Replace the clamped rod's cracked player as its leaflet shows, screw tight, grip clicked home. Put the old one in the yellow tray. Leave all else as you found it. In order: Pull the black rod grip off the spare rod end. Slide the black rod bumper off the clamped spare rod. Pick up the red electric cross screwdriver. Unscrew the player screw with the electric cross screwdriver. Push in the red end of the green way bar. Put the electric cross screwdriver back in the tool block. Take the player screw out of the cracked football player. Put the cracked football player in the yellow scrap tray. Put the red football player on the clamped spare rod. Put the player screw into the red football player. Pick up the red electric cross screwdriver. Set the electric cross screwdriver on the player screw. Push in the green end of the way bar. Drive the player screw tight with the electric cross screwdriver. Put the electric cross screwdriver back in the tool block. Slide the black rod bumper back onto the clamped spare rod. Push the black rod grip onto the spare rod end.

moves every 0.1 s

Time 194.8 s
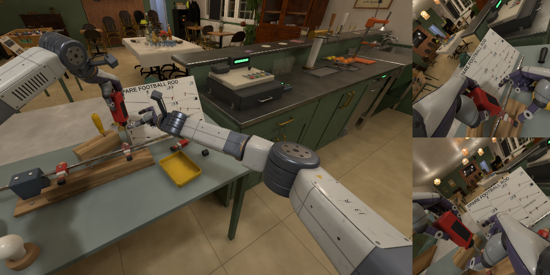C538 R434585390406534506507500600058t515497624i515597625m507544574r490541566l478539560e547570317 L418571393500600500494500400035t514478624i521428626m504427625r487435622l473433609e386548296 E502538

L472513511
L478513508
L488510504
L495506502
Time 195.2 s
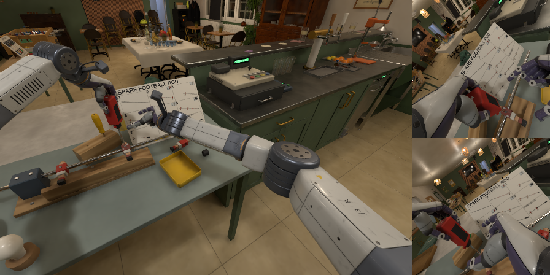C538 R435585390406534506507500600058t515497624i515597625m507544574r490541566l478539560e547570317 L411576395502600500494500400035t514478624i521428626m504427625r487435622l473433609e386550295 E502538

L500503500
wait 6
L501498499
hold
hold
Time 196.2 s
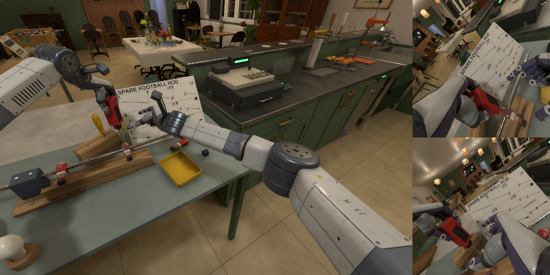C538 R434585390406534506507500600058t515497624i515597625m507544574r490541566l478539560e547570317 L411577395501600500494500400035t514478624i521428626m504427625r487435622l473433609e385551295 E502538

Lt505461484r500502499
hold
hold
L500500500
